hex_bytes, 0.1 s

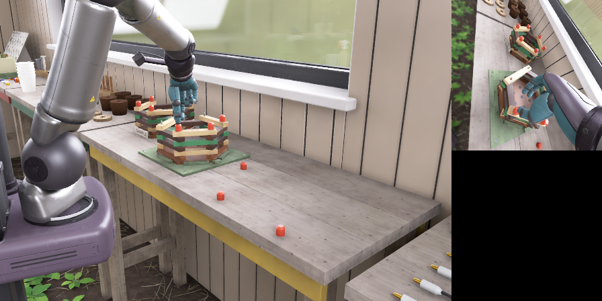R -134 287 1138, 0 100 -2, -5 2 100, 31, tips 15 24 124, 24 70 125, 6 70 125, -10 40 66, -22 39 60. Base. Camera 422, 0 32 95, 100 1 0

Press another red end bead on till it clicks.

7FD80777F800800800AEE800800800800800800800800800800800800800800800800800800
